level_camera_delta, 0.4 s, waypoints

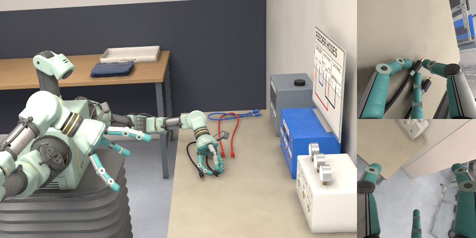R -160 530 1107, 78 62 3, 21 -23 -95, 142, tips 0 -82 147, 71 41 147, -71 41 147. L 87 862 1659, 25 57 -78, 17 -82 -55, 25, tips 0 22 146, 18 -8 146, -18 -8 146. Base. Camera 880, -2 36 93, 100 6 0

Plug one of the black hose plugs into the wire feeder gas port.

R500500500 L500503499500500501487t500493500i493501500m506501500 B500500500
